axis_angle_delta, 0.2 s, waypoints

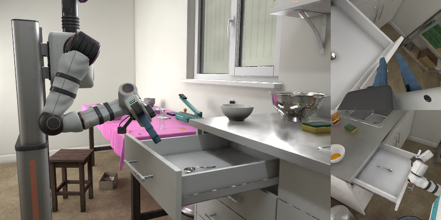R 254 -373 155, 20 -76 -62, -53 -62 58, 26. Camera -61 -1134 359, 41 90 -14, 91 -41 0

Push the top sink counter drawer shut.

position: -4.5 -0.2 -2.0; rotation: -0.67 0.35 -0.66 1.2
